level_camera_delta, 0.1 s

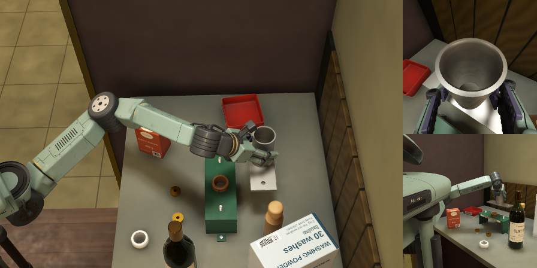R 126 1248 874, 65 66 36, 49 0 -87, 62. Base. Camera 1442, -3 80 60, 100 4 0

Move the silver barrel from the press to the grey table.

R547522503501500499491 B500500500
